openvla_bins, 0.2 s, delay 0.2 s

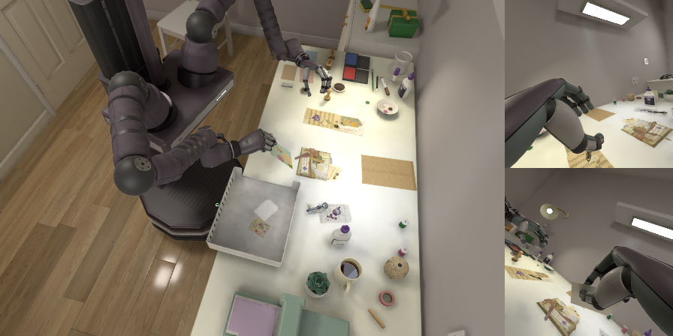R 79 -92 1225, 74 13 66, 59 -60 -54, 0, tips 14 34 140, 15 45 142, 7 38 66, -9 36 58, -23 36 52. L 274 -330 1398, 15 99 7, -70 5 71, 50, tips 15 -10 139, 21 -75 141, 4 -75 141, -12 -75 136, -28 -77 121. Camera 1131, 0 -55 -83

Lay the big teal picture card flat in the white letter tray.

122 159 118 129 135 139 0 128 128 128 128 128 128 128 128 128 128 128 128 128 128 128 128 128 128 128 128 128 111 128 128 128 128 128 128 128 128 128 128 128 128 128 128 128
